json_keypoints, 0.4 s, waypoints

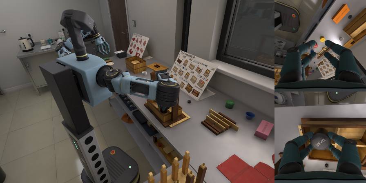R 346 -340 100, -4 -10 -99, 35 93 -11, 34, tips 19 -24 130, 19 26 131, -19 27 131, -19 -26 130. L 411 297 344, 23 -18 -96, 93 32 16, 22, tips 19 19 131, 19 -19 131, -19 -19 131, -19 19 131. Base. Camera -326 -795 753, 59 60 -54, 67 -73 -9
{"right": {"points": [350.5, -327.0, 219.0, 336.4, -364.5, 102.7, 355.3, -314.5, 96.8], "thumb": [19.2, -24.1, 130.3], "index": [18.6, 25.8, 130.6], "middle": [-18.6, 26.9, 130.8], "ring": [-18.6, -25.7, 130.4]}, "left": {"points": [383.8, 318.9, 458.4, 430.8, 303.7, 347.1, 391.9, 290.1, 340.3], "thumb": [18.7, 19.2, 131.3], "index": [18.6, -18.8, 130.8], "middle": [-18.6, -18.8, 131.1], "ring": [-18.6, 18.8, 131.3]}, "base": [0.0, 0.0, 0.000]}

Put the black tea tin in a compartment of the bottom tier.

{"right": {"points": [350.8, -326.0, 182.9, 338.9, -358.1, 66.1, 352.9, -321.0, 61.3], "thumb": [19.0, -11.2, 126.8], "index": [20.6, 3.8, 123.5], "middle": [-16.6, 3.9, 122.8], "ring": [-16.6, -3.7, 123.4]}, "left": {"points": [383.4, 318.2, 458.7, 430.5, 303.0, 347.4, 391.3, 289.4, 340.6], "index": [18.6, -18.8, 130.7], "middle": [-18.6, -18.8, 131.2], "ring": [-18.6, 19.6, 131.3]}, "base": [0.0, -0.2, 0.000]}
